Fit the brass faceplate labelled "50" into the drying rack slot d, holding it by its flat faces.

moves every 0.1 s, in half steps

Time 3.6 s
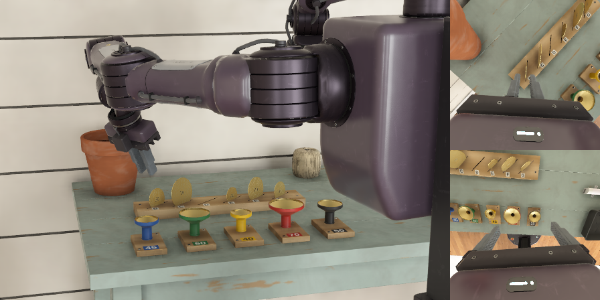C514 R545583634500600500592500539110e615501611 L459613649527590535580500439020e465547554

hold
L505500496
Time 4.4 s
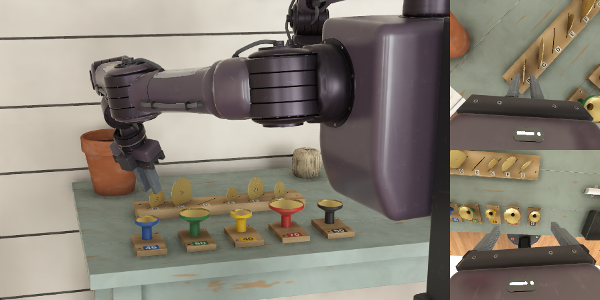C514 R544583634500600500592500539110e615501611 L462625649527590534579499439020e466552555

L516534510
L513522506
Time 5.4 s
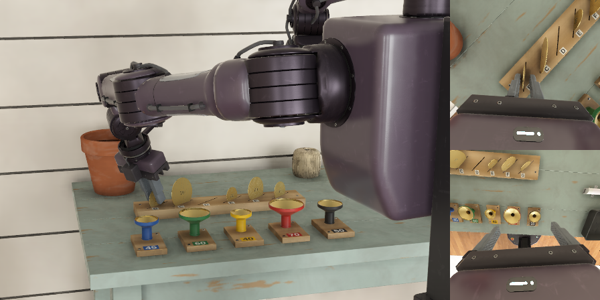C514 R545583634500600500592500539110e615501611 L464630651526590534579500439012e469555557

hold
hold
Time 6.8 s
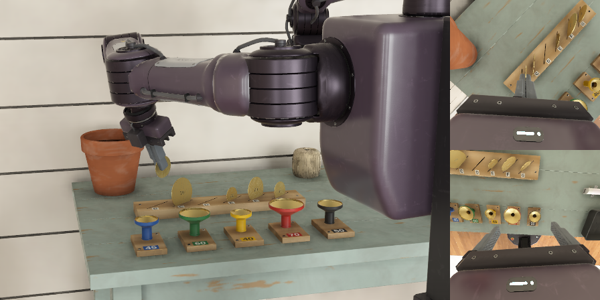C514 R544583634500600500592500539110e615501611 L469610653526590534580500439000e466545556

L593488520e518492522
L595500521
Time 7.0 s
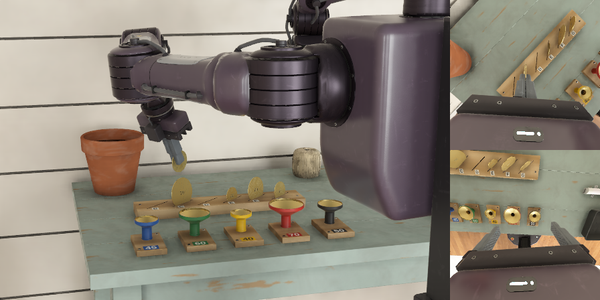C514 R545583634500600500592500539110e615501611 L479609655526590534580500439000e468544557

L581520515
L561546512
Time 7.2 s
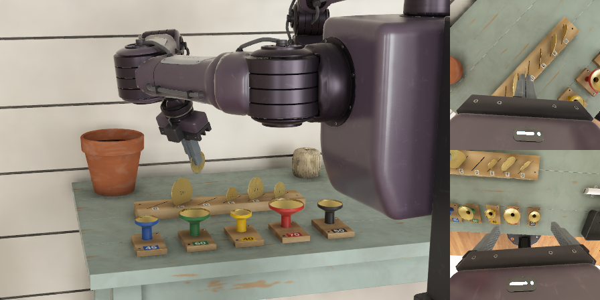C514 R545583634500600500592500539110e615501611 L488611657526590534579500439000e469546559

L534558506
L513554500
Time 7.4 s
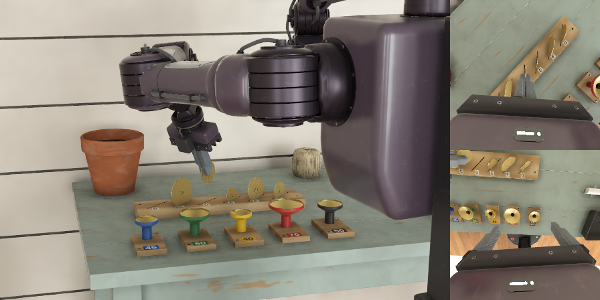C514 R545583634500600500592500539110e615501611 L492618658526590534579500439000e471549560

L503542497
L503528497
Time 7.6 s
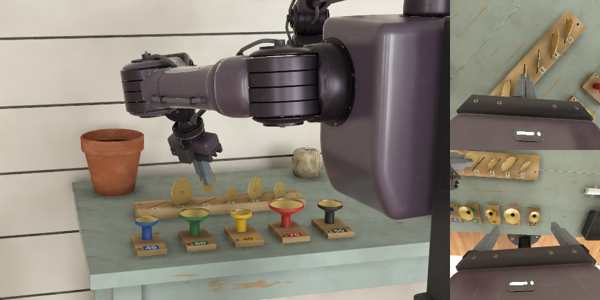C514 R545583634500600500592500539110e615501611 L492623658526590534579500439000e472552560

L501514497
hold
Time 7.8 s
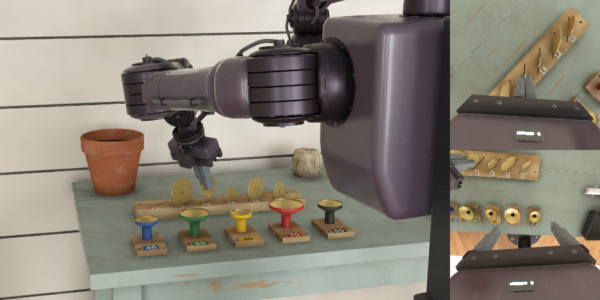C514 R545583634500600500592500539110e615501611 L492625658526590534579500439000e472553561

hold
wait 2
L503496497
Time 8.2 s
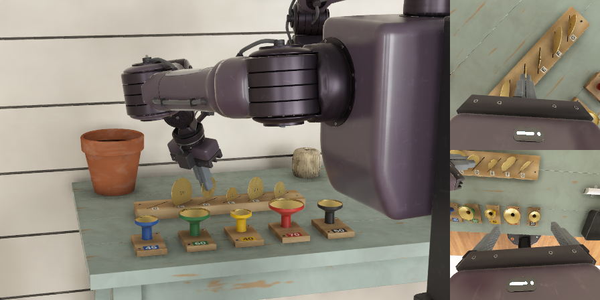C514 R545583634500600500592500539110e615501611 L492625658526590534579500439000e472553560

L504496494
hold
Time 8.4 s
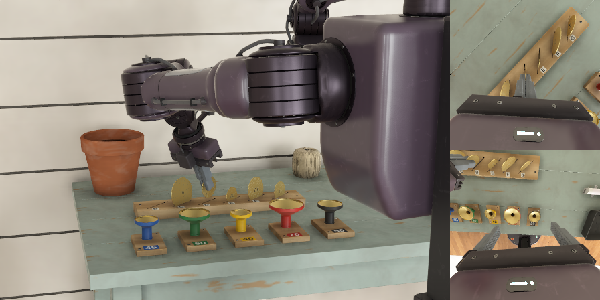C514 R545583634500600500592500539110e615501611 L492625658526590534579500439000e472553560

hold
hold
L502498499
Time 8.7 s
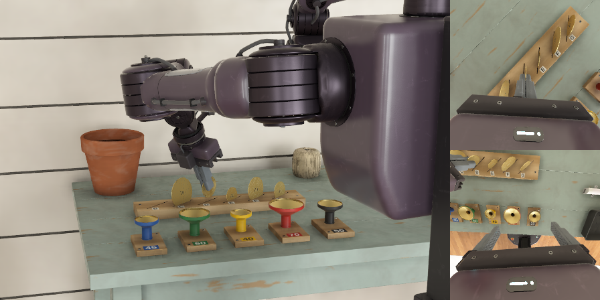C514 R545583634500600500592500539110e615501611 L492625658526590534579500439000e471553560

L500500500
L498502501
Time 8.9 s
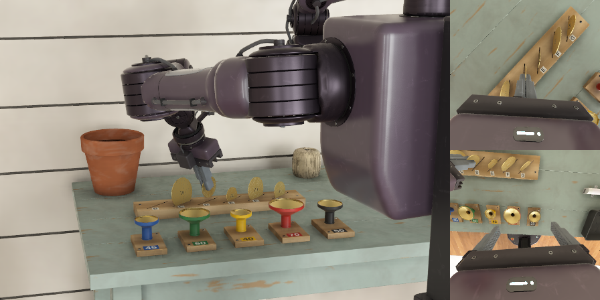C514 R545583634500600500592500539110e615501611 L492625658526590534579500439000e472553560

L499506498
L503508497
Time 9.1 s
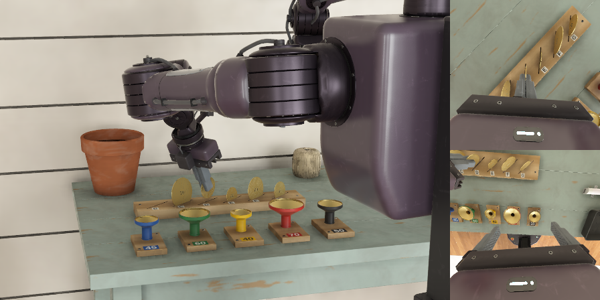C514 R545583634500600500592500539110e615501611 L492626659526590534579500439000e472553561

L503510497
L501508497
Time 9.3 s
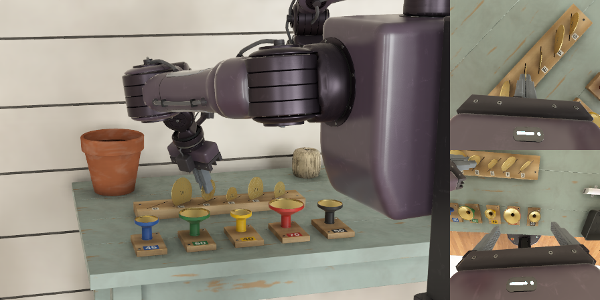C514 R545583634500600500592500539110e615501611 L492627659526590534579500439000e472554561

L501508497
L501512497
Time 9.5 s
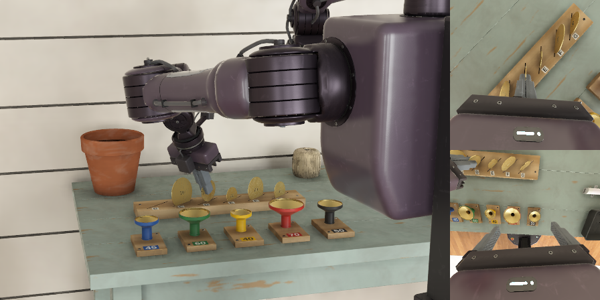C514 R545583634500600500592500539110e615501611 L492627659526590535579500439000e472554561

L501498497
hold
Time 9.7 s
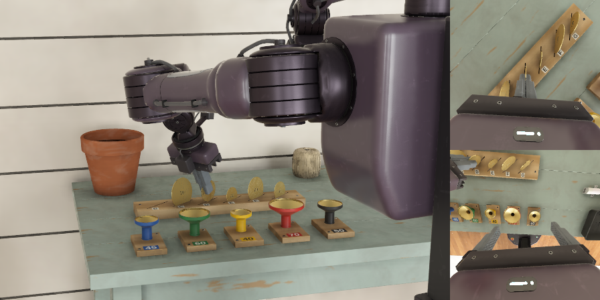C514 R545583634500600500592500539110e615501611 L492627658526590534579500439000e472554561

hold
hold
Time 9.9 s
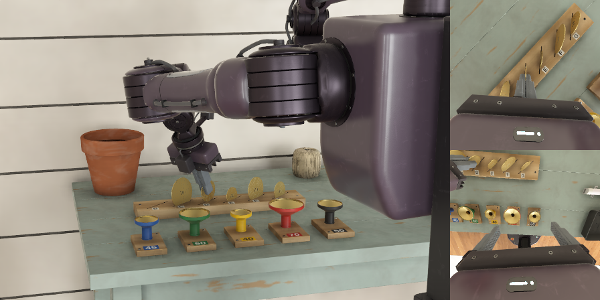C514 R545583635500600500592500539110e615501611 L492628659526590534579500439000e472554561

hold
hold
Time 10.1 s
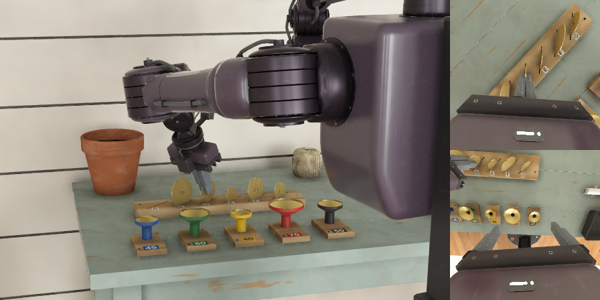C514 R545583634500600500592500539110e615501611 L492627659526590534579500439000e472554561

L503500497
L501504497
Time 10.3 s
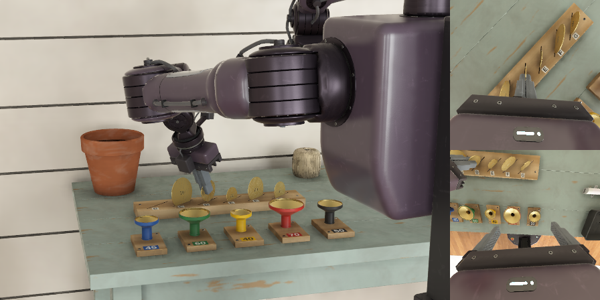C514 R545583634500600500592500539110e615501611 L492627659526590534579500439000e472554561

L501508497
L501512497
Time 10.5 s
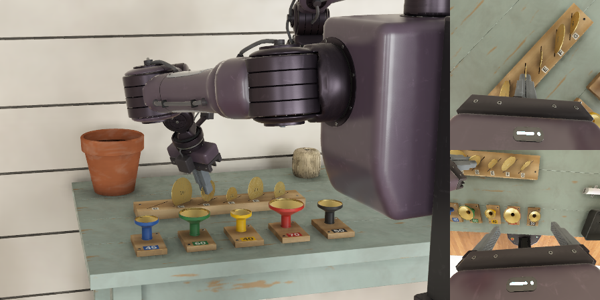C514 R545583634500600500592500539110e615501611 L492627659526590535579500439000e472554561

L501498497500500500500
hold
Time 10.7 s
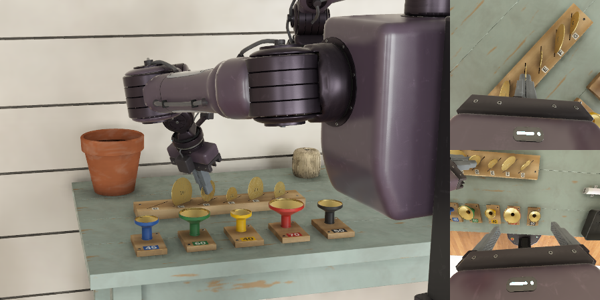C514 R545583634500600500592500539110e615501611 L492627658527590535579500439000e472554561

hold
L503498497
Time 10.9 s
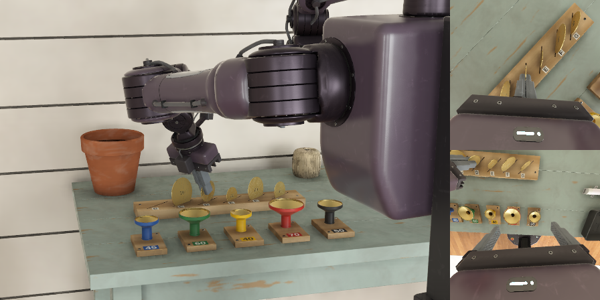C514 R545583635500600500592500539110e615501611 L492628659527590534579500439000e472554561

hold
hold
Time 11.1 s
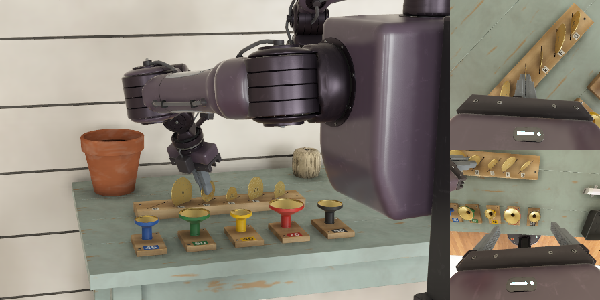C514 R545583634500600500592500539110e615501611 L492627659526590534579500439000e472554560

hold
L503502497
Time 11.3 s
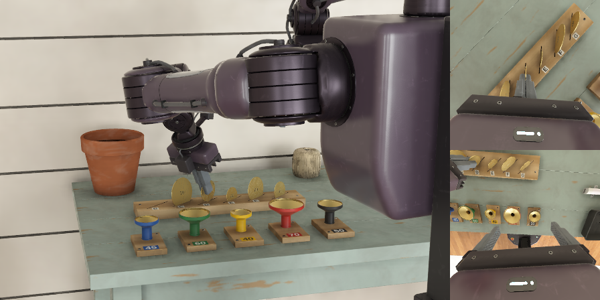C514 R545583634500600500592500539110e615501611 L492627659526590535579500439000e472554561

L503506497
L503508497
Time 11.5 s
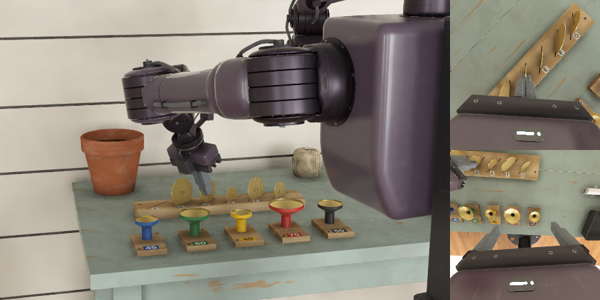C514 R545583634500600500592500539110e615501611 L492628659526590535579500439000e472555560

L503508497
L503508497
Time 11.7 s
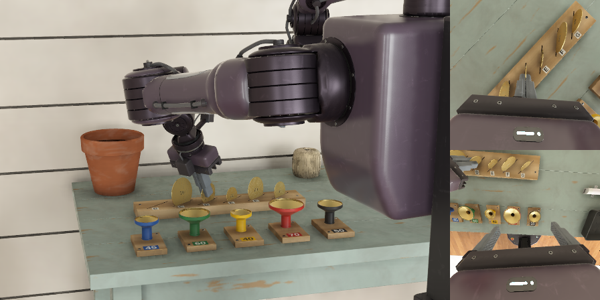C514 R545583634500600500592500539110e615501611 L492629659526590535579500439000e472555561

L503508497
L503506495
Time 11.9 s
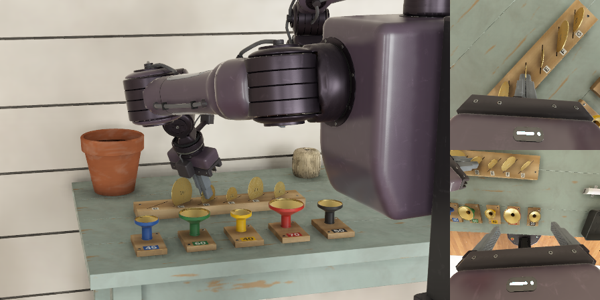C514 R545583634500600500592500539110e615501611 L492630659526590535579500439000e473556561

hold
hold
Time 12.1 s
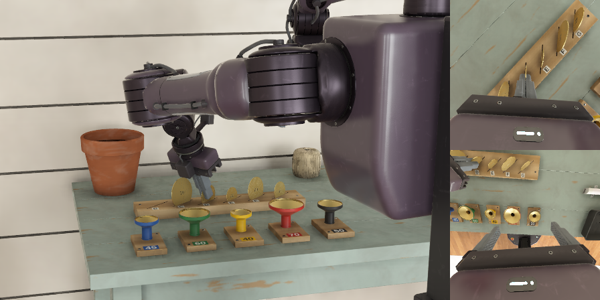C514 R545583634500600500592500539110e615501611 L492630659526590535579500439000e472556560

L501498497500500500500
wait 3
L503498497500500500520
hold
hold
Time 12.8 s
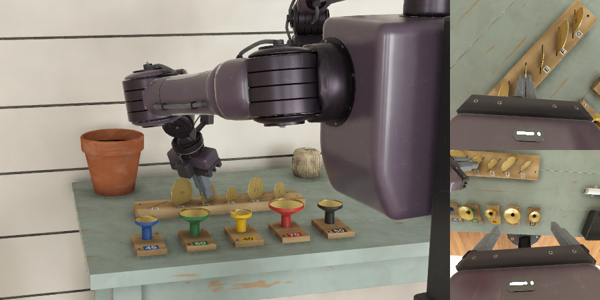C514 R545583634500600500592500539110e615501611 L492630659527590535579500439000e472556560

hold
hold
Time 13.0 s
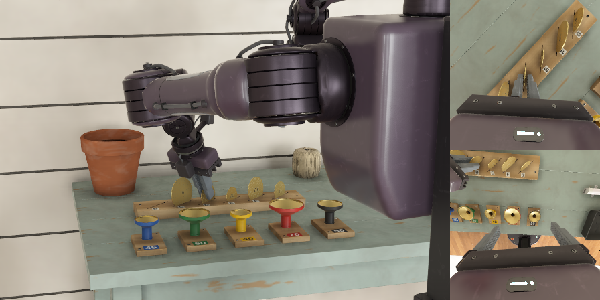C514 R545583634500600500592500539110e615501611 L492630659527590535579500439015e472556560

hold
hold
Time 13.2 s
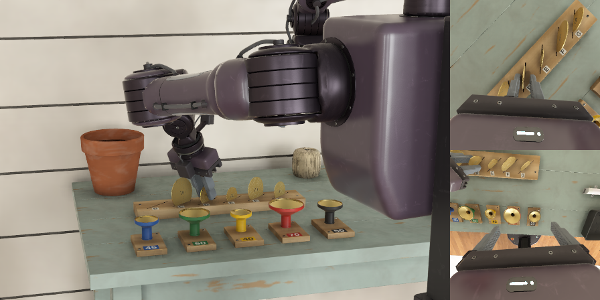C514 R545583634500600500592500539110e615501611 L492630659527590535579500439020e472556560

hold
L501494497
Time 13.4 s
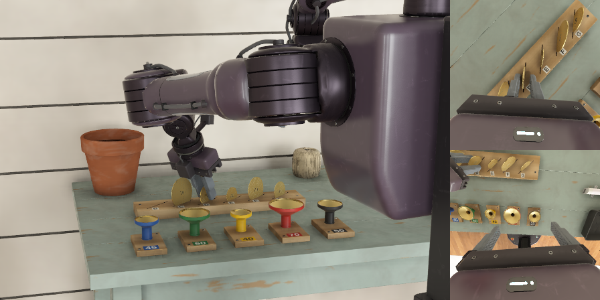C514 R545583634500600500592500539110e615501611 L492630659527590535579500439020e472556560

L501482497498500501500
L501466496
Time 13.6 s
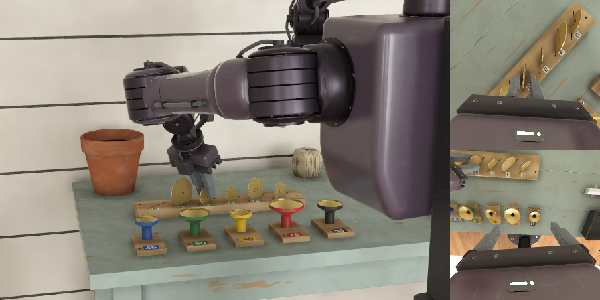C514 R545583634500600500592500539110e615501611 L492628659527590534579500439020e472555561

L502444493
L500426494
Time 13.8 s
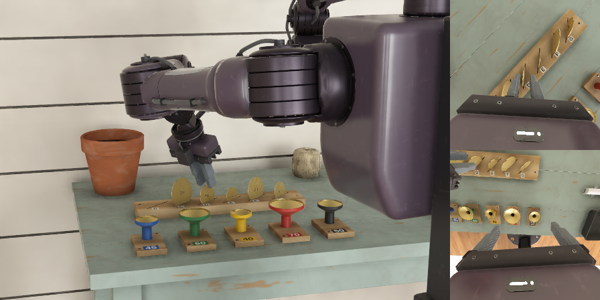C514 R545583634500600500592500539110e615501611 L492621658526590534579500439020e471553560

L497420492
L497422491
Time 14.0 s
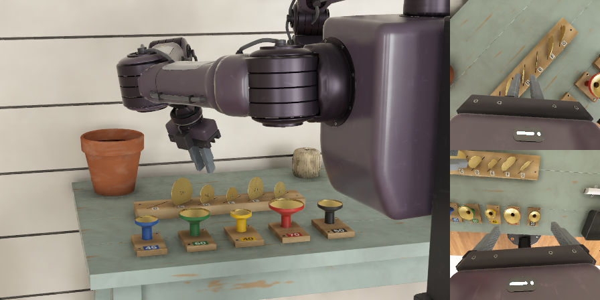C514 R545583634500600500592500539110e615501611 L491612658526590534579500439020e470549560

L497436491
L497454491e501472502
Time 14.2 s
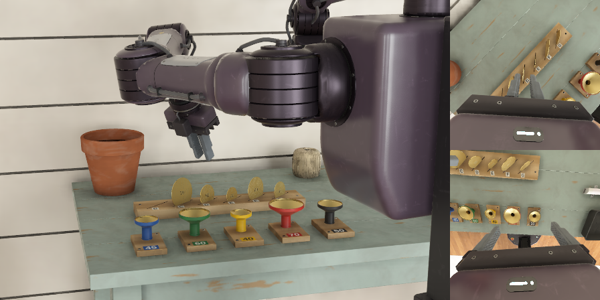C514 R545583634500600500592500539110e615501611 L491606657526590534579500439020e469545559

L500476494e503478503
hold
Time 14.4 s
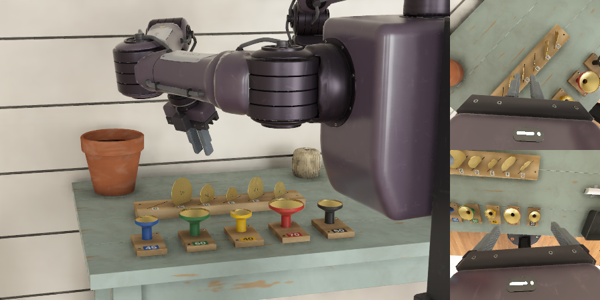C514 R545583634500600500592500539110e615501611 L490604656526590534579500439020e469543559

hold
L501498497
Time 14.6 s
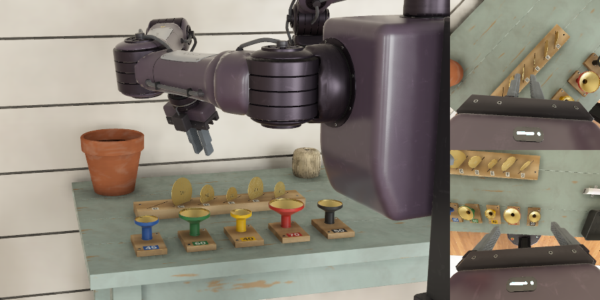C514 R545583634500600500592500539110e615501611 L490604657526590534579500439020e469543559

hold
hold
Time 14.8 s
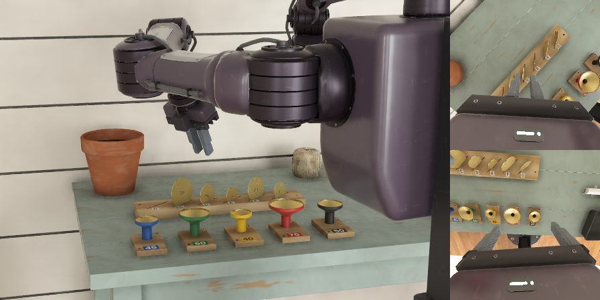C514 R545583634500600500592500539110e615501611 L490604657526590534579500439020e469543559

hold
hold
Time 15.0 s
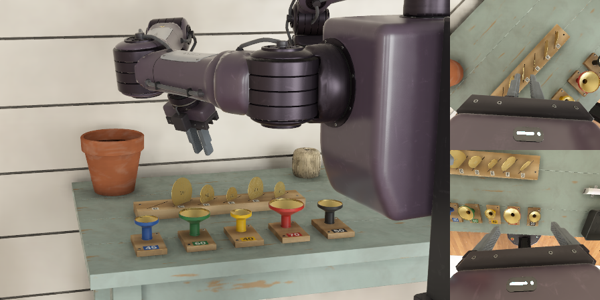C514 R545583634500600500592500539110e615501611 L490604657526590534579500439020e469543559

hold
hold
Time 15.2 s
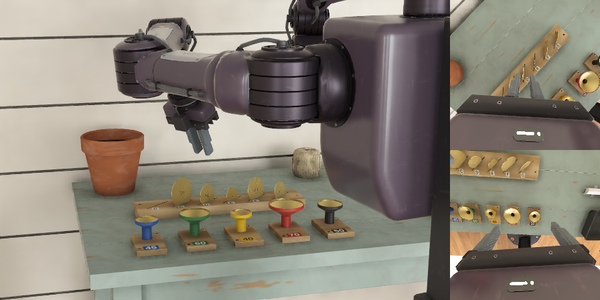C514 R545583634500600500592500539110e615501611 L490604657526590534579500439020e469543559

done
